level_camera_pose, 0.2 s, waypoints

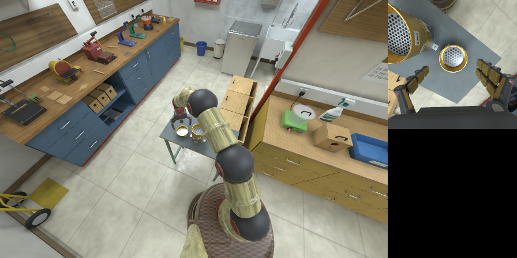R -96 903 605, 1 100 -2, -98 1 -22, 124. Camera 1025, 0 84 54, 100 0 0
R476726401501600498402501478124

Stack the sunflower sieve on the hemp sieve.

R476737401500600499402500478124
